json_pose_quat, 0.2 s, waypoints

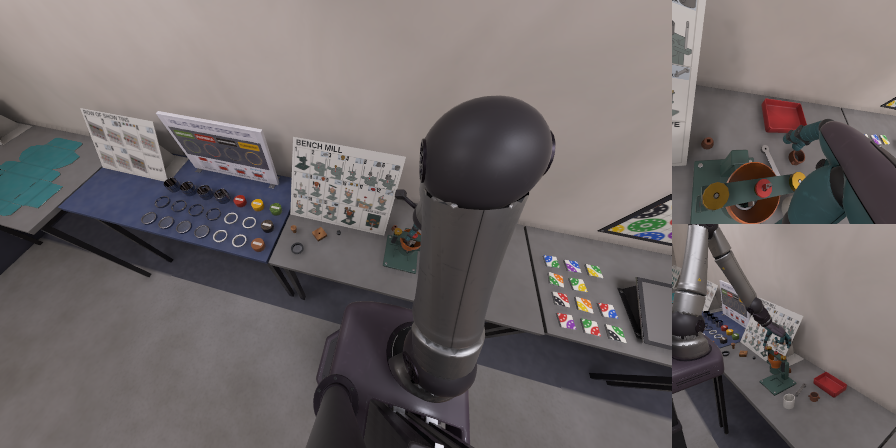R 453 -2 1053, -1 9 -100, 82 -56 -5, 96, tips 15 -12 123, 23 106 124, 6 106 125, -10 40 66, -21 39 59. Base. Camera 8 172 1716, 50 14 -85, 26 -97 0
{"arm": {"position": [0.453, -0.002, 1.053], "rotation": [0.040, -0.884, -0.466, -0.017], "gripper": 0.096, "thumb": [0.015, -0.012, 0.123], "index": [0.023, 0.106, 0.124], "middle": [0.006, 0.106, 0.125], "ring": [-0.010, 0.040, 0.066], "little": [-0.021, 0.039, 0.059]}, "base": [0.000, 0.000, 0.000]}

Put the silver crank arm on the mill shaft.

{"arm": {"position": [0.456, -0.007, 1.061], "rotation": [0.038, -0.842, -0.537, -0.012], "gripper": 0.066, "thumb": [0.015, 0.010, 0.124], "index": [0.023, 0.086, 0.125], "middle": [0.006, 0.089, 0.125]}}
